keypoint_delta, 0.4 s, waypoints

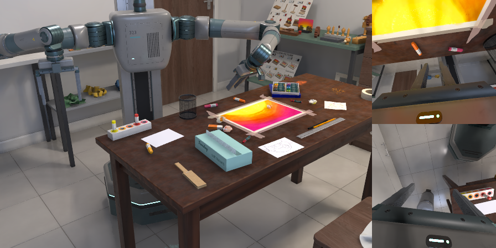R -516 517 1425, 0 100 0, 96 0 29, 128. L 216 588 1755, -42 74 52, -78 -1 -63, 36. Base. Camera 686, -1 41 91, 100 2 0

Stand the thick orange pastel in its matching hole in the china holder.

R500500500500500500500501500 L570563523470461514463460522 B500500500
